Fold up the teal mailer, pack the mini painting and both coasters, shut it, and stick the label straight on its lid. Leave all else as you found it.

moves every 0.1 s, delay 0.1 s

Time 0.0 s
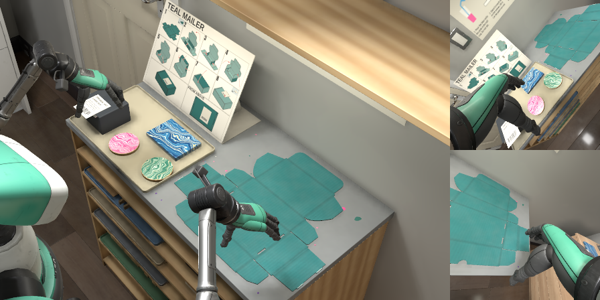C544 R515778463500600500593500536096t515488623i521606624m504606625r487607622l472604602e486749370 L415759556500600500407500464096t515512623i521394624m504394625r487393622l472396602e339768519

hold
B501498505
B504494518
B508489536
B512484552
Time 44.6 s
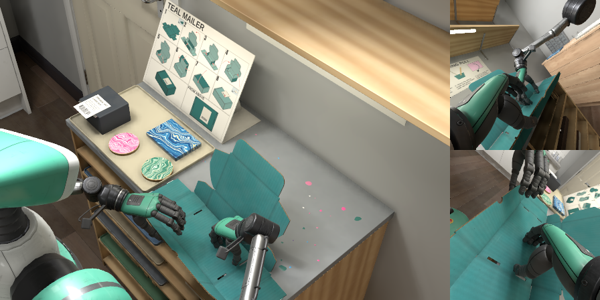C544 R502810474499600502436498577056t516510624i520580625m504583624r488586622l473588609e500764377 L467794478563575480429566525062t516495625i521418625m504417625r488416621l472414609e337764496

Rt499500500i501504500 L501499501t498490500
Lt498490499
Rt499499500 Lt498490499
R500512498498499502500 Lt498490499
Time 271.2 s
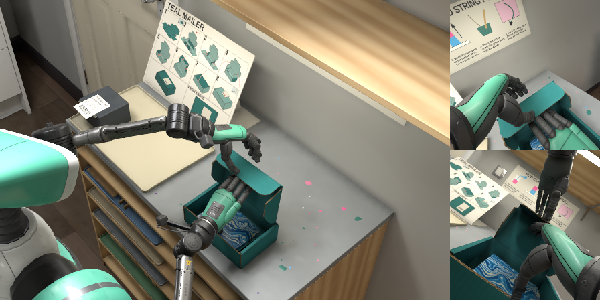C544 R506790500541567562536425556096t509464605i521618617m504619618r487619614l472615594e473785372 L514759505536592487417525450044t515483624i521424625m504424625r487423622l473421610e396750511

hold
Rt502507507i500498501m500498501r500498501l500498502
R503506501503500498500t505512510i500493505m500492505r500492505l500493506
R503506502504500497500t506512509i500489507m500488507r500488507l500490507
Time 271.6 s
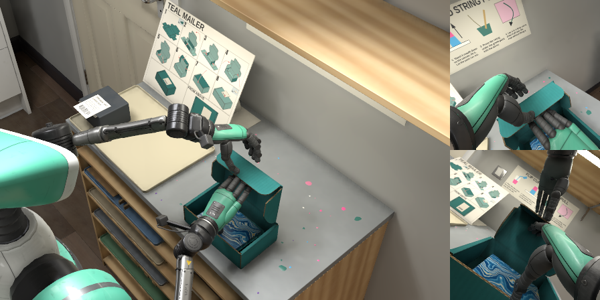C544 R506790500541567562536425556096t509463607i521618617m504618618r488619614l472614595e474785372 L514759505536592487417525450043t515482624i521424625m504424625r487423622l473421610e396750511

R505506503506500496500t505512507i500490506l500496503
R505506504506500497500t504512507m500495503l500496503
R505505504506500497500t503512507 Lt499500500
R504503503506499496500t502510506
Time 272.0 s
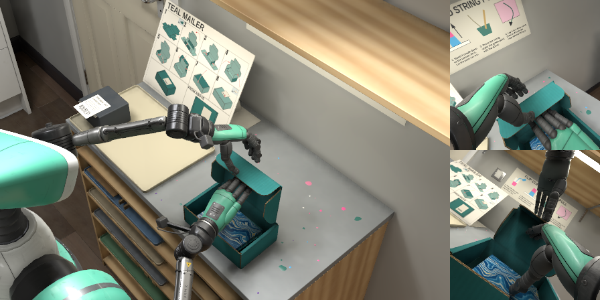C544 R506790500542564564535423554096t513477617i521607624m504607625r488607621l472607600e472785371 L514759505536593487417525450044t514483624i521424625m504424625r487423622l473421610e396750511

R503501502506499496500t501504501i500496502m500497501
R503500502505500497500t500518503i500487504m500492501
Rt500528503i500483504m500490501
R501499501502500499500t500521503i500489503m500494501
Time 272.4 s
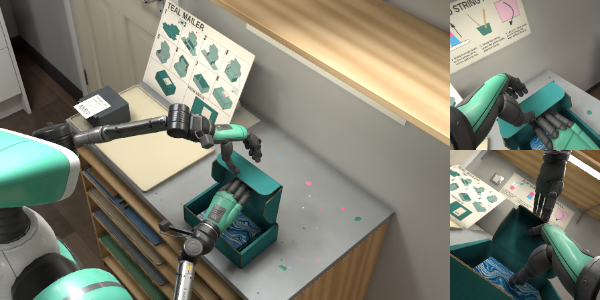C544 R507790501544559568531419550096t516490623i521602626m504604626r488606622l472604602e469787372 L514759506535593487417525450043t515482624i521424625m504424625r487423622l473421610e396750511

R500499500t500484497i500511497m500506499
Rt500480498
Rt500482498m500507499
Rt500495499 Lt499500499
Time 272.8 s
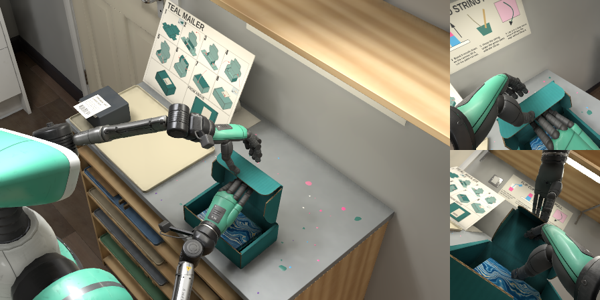C544 R507790501544557569531418548095t515493624i521602626m504604626r488606622l472604602e467787372 L514759506535593487417525450044t515483624i521424625m504424625r487423622l473421610e396750511

R500501498
R498502494
R497504492 Lt499500500
R497506493e499500493
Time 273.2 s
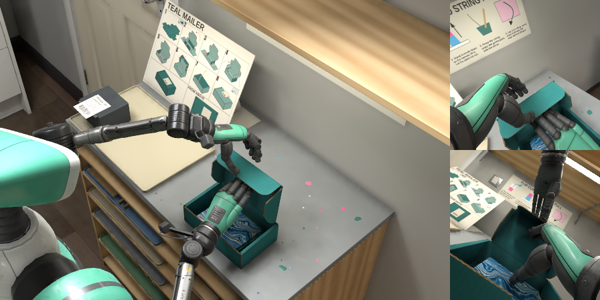C544 R507790500544557569530418548096t515489623i521605624m504606626r488607622l472604602e467787371 L514759506535593487417525450044t515483624i521424625m504424625r487423622l473421610e396750511

R498507496
Rt499494498 Lt499500501
R501504501t499492497
R503504503t499489497
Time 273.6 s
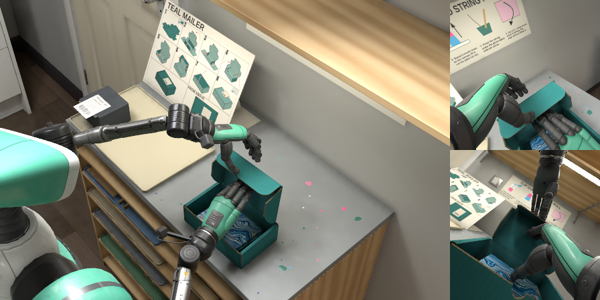C544 R506791498544557569530418548096t516495625i521605624m504606626r488607622l472604602e467787369 L514759506535593487417525450044t515483624i521424625m504424625r487423622l473421610e396749511

R505504504t499488496 Lt498499500
R506504505t499488496
R506505505t499488496
Rt498489496
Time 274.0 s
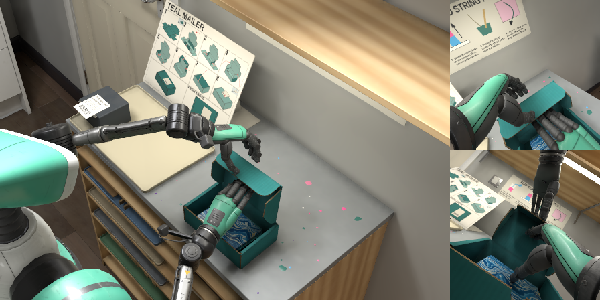C544 R507790499544557569531418548096t516491624i521605624m504606626r488607622l472604602e468787370 L514759505535593487417525450044t515483625i521424625m504424625r487423622l473421610e396749511

hold
hold
R504506502502500498500t498490496
R505506502504500497500
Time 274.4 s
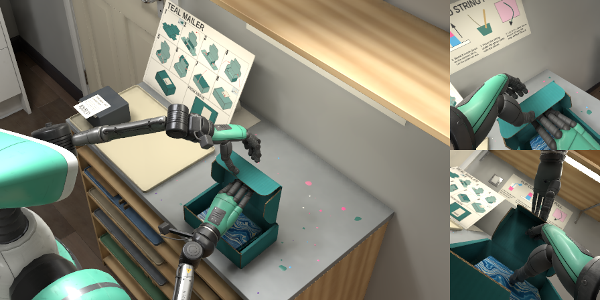C544 R507790499543558569531419549096t516489623i521605624m504606626r488607622l472604602e468787370 L514759505536593487417525450044t515483625i521424625m504424625r487423622l473421610e396749511

R505506502504500496500e490503503
R505506502504501496500e496501502
R506506503505501496500t497492497e501500502
R506505503505500496500e504499501
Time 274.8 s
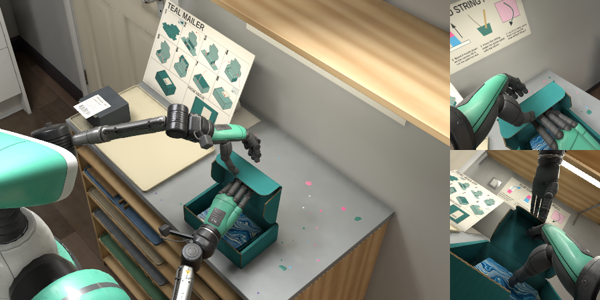C544 R507789499545554571529416546096t516487623i521605624m504606626r488607622l472604602e467787371 L514759505536593487417525450043t515483624i521424625m504424625r487423622l473421610e396749511

Rt496493497e504499500
hold
hold
hold
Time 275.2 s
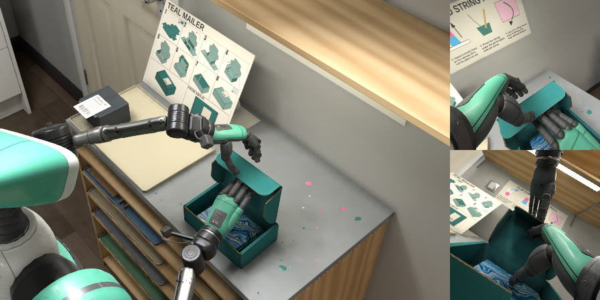C544 R508789500546550574527414542096t516487623i521606624m504606626r488607622l472604602e467787371 L514759505535593487417525450044t515483624i521424625m504424625r487423622l473421610e396750511

R500501494497501501500
R496497488493501504500t497489495i500503498m500503498r500503498l500503498
R494496489491500505500t497482490i500509495m500509495r500509495l501505496 L501501501
R493498494490499505500t497481488i500511494m500510494r500510494l500509493
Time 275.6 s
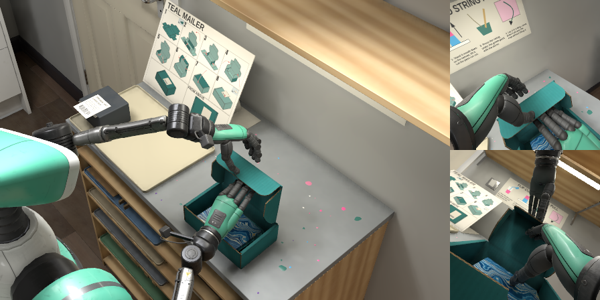C544 R508789498545555571530416546096t513485622i521606624m504607625r488607621l472605602e467788369 L514759506535593487417525450044t515483624i521424625m504424625r487423622l473421610e396750511

R494500497490500506500t498487490i500508495
R494500498491500506500t499492493m500505497 Lt499499500
R496500500t501500500m500503498l499504497
R498501501498500501500t504507505l499504497
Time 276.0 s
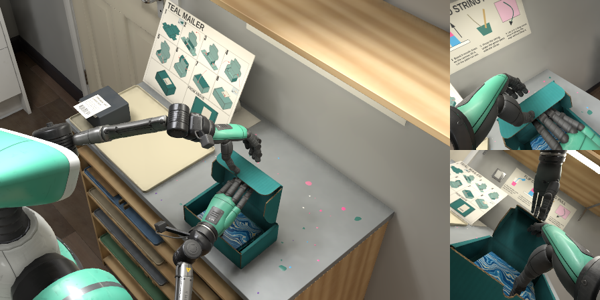C544 R505789495540567563536426556096t511466610i521616618m504616619r488617615l473610598e474785367 L514759506535593487417525450043t515482624i521424625m504424625r487423622l473421610e396749511

R500504502t504505505 Lt499500500
R501505502t503504502m500499501
R502506502t501504502
R502507502t501507503m500499500
